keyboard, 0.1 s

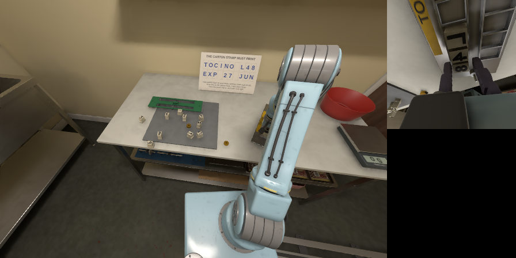R 389 602 475, 0 100 0, 86 0 -51, 37. Base. Camera 1450, 0 78 63, 100 0 0

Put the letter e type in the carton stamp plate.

> a5 r12 e1 x4
